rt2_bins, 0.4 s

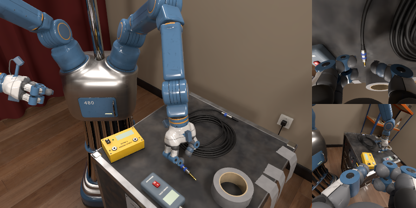R 462 -76 222, -12 92 -37, 92 24 30, 6, tips 0 -1 114, 15 28 95, -15 28 95. L 595 362 57, 30 14 -95, -56 83 -5, 23, tips 0 24 108, 15 -22 109, -15 -22 109. Camera 1083 259 656, -79 2 -62, 3 100 0

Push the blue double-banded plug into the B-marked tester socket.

0 128 128 128 128 128 128 241 128 128 128 128 128 128 128 128 128 131 129 124 124 137 128 201 128 128 128 128 128 128 128 128 128
